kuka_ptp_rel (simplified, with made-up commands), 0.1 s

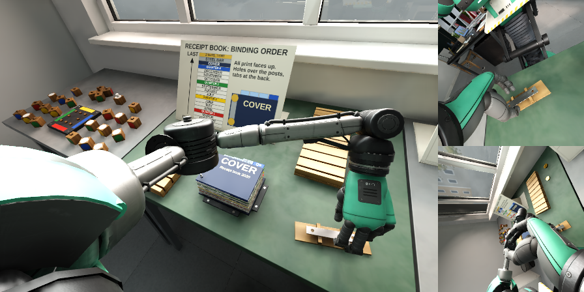R joints 114 86 -97 122 -14 45 -124, 424 -122 1137, -28 93 25, 70 38 -60, 19, tips 15 30 124, 24 64 125, 6 64 125, -10 40 66, -22 39 59. L joints 73 19 -71 81 100 -101 -95, 416 1 799, -2 0 -100, 93 38 -2, 37, tips 15 -21 124, 24 -73 126, 6 -74 125, -10 -40 66, -21 -39 59. Torso joints 191. Base. Head 38 36. Camera 152 54 1240, 52 50 -70, 60 -79 -12

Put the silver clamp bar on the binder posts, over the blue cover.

R: GRIP(19.0)
L: PTP_REL {A1 -0.66, A2 0.37, A3 -0.21, A4 0.20, A5 -0.48, A6 0.42, A7 -0.43}
L: GRIP(30.9)
L: SET_thumb({thumb_x -0.1, thumb_y -2.5, thumb_z 0.0})
L: SET_index({index_x 0.0, index_y 2.1, index_z 0.0})
L: SET_middle({middle_x 0.0, middle_y 1.7, middle_z 0.0})
